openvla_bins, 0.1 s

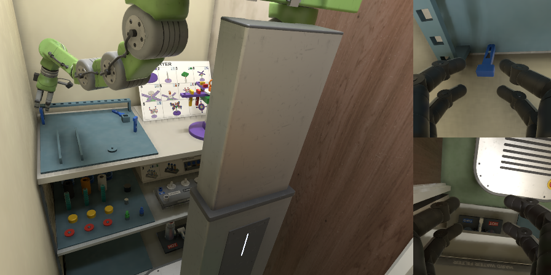R 63 295 1247, -3 94 33, -79 18 -59, 50, tips 18 -33 147, 18 33 147, -18 33 147, -18 -33 147. L -695 -146 1128, -47 72 51, 25 67 -70, 37, tips 18 27 146, 18 -26 147, -18 -27 147, -18 27 146. Base. Camera 1469, 13 -86 -49

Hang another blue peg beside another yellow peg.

128 128 128 128 128 128 101 128 128 128 128 128 128 128 128 128 128 128 128 128 128 129 128 128 128 76 128 128 128 128 128 128 128 128 128 128 128 128 128 128 128
